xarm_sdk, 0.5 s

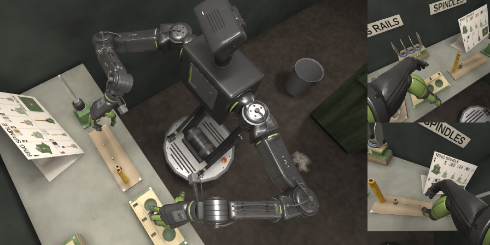R 479 -118 1050, 7 19 -98, 94 -33 1, 34, tips 15 24 124, 24 73 125, 7 72 125, -10 40 66, -21 39 59. L 458 268 1089, -8 -43 -90, -98 18 0, 96, tips 15 12 123, 21 -106 124, 4 -106 125, -13 -107 122, -28 -104 102. Base. Camera 513 366 2005, -28 -30 -91, -80 60 5
right.set_servo_cartesian([479.3, -117.5, 1049.6, 179.7, -11.7, 70.8])
right.set_gripper_position(302)
right.move_thumb(15.4, 23.8, 124.0)
right.move_index(23.7, 73.3, 125.0)
right.move_middle(6.5, 72.5, 125.4)
right.move_ring(-10.0, 40.0, 65.7)
right.move_little(-20.9, 38.8, 59.3)
left.set_servo_cartesian([457.9, 267.6, 1088.9, 179.9, -25.9, -100.6])
left.set_gripper_position(850)
left.move_thumb(15.1, 12.0, 123.1)
left.move_index(21.1, -105.7, 124.2)
left.move_middle(4.0, -106.2, 125.3)
left.move_ring(-12.5, -106.9, 121.5)
left.move_little(-28.1, -104.4, 102.2)
base.move(0.0, 0.0, 0.0)

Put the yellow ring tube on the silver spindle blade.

right.set_servo_cartesian([516.9, 0.5, 1070.6, 179.8, -1.6, 77.8])
right.set_gripper_position(244)
right.move_thumb(15.4, 28.8, 122.8)
right.move_index(23.7, 69.2, 125.0)
right.move_middle(6.5, 67.4, 124.2)
right.move_ring(-10.0, 40.1, 65.9)
right.move_little(-20.6, 38.8, 59.3)
left.set_servo_cartesian([457.2, 268.1, 1089.6, 180.0, -26.0, -100.6])
base.move(-0.1, 0.0, 0.0)
